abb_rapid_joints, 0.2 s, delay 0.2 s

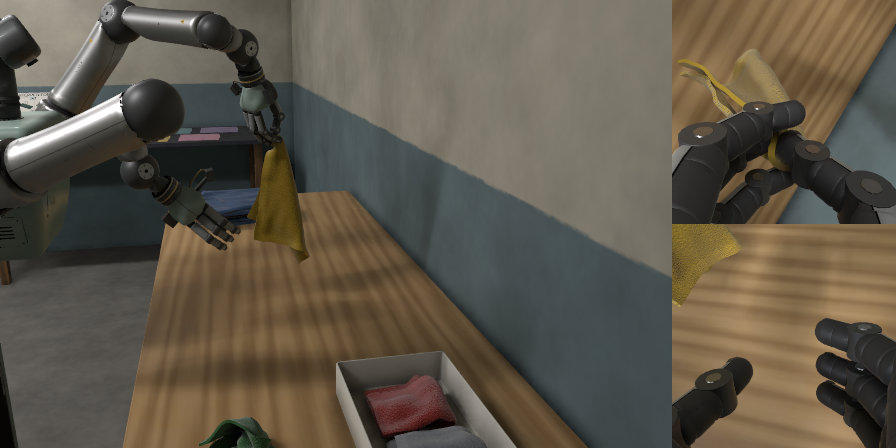R joints 115 24 -100 141 -81 -32 -71, 480 -36 248, 70 22 -68, 22 -97 -9, 40, tips 0 -29 144, 23 28 147, 0 28 146, -23 28 147. L joints 148 1 -135 78 -76 42 -2, 612 138 435, 29 29 -91, 81 43 40, 0, tips 0 4 145, 23 3 144, 0 -14 148, -23 3 144. Torso joints 705. Base. Camera 458 -1401 674, 19 94 -29, 98 -20 0
T_ROB_R: MoveAbsJ [115.3,23.5,-99.9,141.4,-81.2,-31.6,-71.2], vmax, fine, tool0;
T_ROB_R: g_MoveTo 39.9;
T_ROB_R: Set_thumb [0.0,-29.4,144.5];
T_ROB_R: Set_index [23.0,28.1,146.6];
T_ROB_R: Set_middle [0.0,28.2,146.2];
T_ROB_R: Set_ring [-23.0,28.2,146.5];
T_ROB_L: MoveAbsJ [148.1,0.6,-135.4,78.0,-75.8,41.8,-2.3], vmax, fine, tool0;
T_ROB_L: g_MoveTo 0.0;
T_ROB_L: Set_thumb [0.0,4.0,144.9];
T_ROB_L: Set_index [23.0,3.0,143.5];
T_ROB_L: Set_middle [0.0,-13.5,147.8];
T_ROB_L: Set_ring [-23.0,3.5,143.9];
Set_torso [705.2];
Set_base [0.0,0.0,0.0];

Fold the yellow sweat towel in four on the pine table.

T_ROB_R: MoveAbsJ [122.1,11.4,-106.5,136.1,-76.6,-31.8,-65.6], vmax, fine, tool0;
T_ROB_R: Set_thumb [0.0,-29.5,144.4];
T_ROB_R: Set_index [23.0,28.4,146.4];
T_ROB_R: Set_middle [0.0,28.3,146.1];
T_ROB_R: Set_ring [-23.0,28.3,146.5];
T_ROB_L: MoveAbsJ [147.6,-0.4,-135.7,76.1,-76.6,42.6,9.2], vmax, fine, tool0;
T_ROB_L: Set_thumb [0.0,-10.6,136.2];
T_ROB_L: Set_index [23.0,3.1,143.5];
T_ROB_L: Set_middle [0.0,0.9,142.6];
T_ROB_L: Set_ring [-23.0,4.9,142.7];
